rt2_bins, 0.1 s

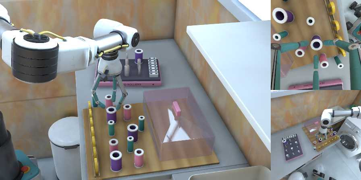R 312 -470 916, 0 0 -100, -8 100 0, 45, tips 0 -29 199, 25 15 199, -25 15 199. Base. Camera -328 -1226 1678, 58 57 -58, 71 -71 0

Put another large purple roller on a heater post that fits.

0 128 128 128 128 128 128 189 128 128 128 128 128 128 128 128 128 128 128 128
